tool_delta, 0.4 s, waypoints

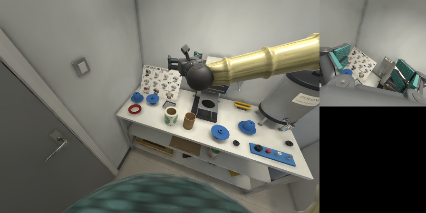R 108 246 563, -10 16 98, 99 -9 12, 112. Base. Camera 841, 0 72 70, 100 0 0

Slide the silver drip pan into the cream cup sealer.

R413471570483479510500 B500500500
